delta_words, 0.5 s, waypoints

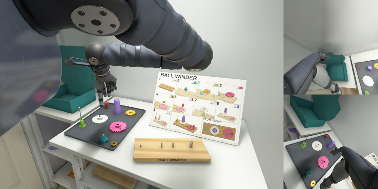R -161 271 599, 2 100 -7, -3 7 100, 96, tips 15 -12 123, 24 105 124, 6 106 125, -10 40 66, -21 39 60. L -324 -73 787, 0 100 0, 1 0 -100, 96, tips 15 12 123, 21 -106 124, 4 -106 125, -13 -107 122, -28 -104 102. Camera 476, 0 39 92, 100 0 0

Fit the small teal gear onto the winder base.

R left 34 up 3 near 7 tipaway 4 ccw 2 tipleft 1t500500500i500500500m499500500r500500500l500500500 L right 1
